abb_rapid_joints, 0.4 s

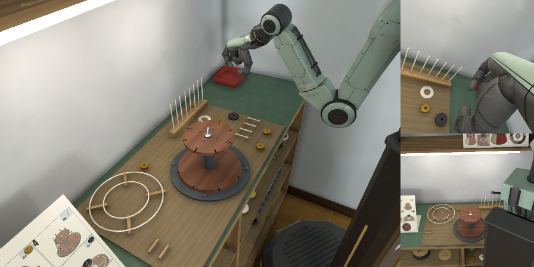R joints -39 6 139 -20 -105 17, 459 241 262, 10 2 -99, 98 18 10, 18, tips 23 31 129, 23 82 130, 8 53 90, -13 49 80. Torso joints 759. Base. Camera -378 757 779, 71 -30 -63, -43 -90 -5
MoveAbsJ [-39.5,5.8,138.7,-20.1,-104.5,17.0], vmax, fine, tool0;
g_MoveTo 17.6;
Set_thumb [22.5,30.6,128.6];
Set_index [22.9,82.0,130.0];
Set_middle [7.9,52.6,89.6];
Set_ring [-13.2,48.5,80.0];
Set_torso [758.6];
Set_base [0.0,0.0,0.0];

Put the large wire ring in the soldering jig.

g_MoveTo 17.8;
Set_thumb [22.6,30.5,128.6];
Set_index [22.8,82.9,130.3];
Set_middle [7.9,52.6,90.0];
Set_ring [-13.2,48.5,80.1];
Set_base [0.0,0.0,11.8];
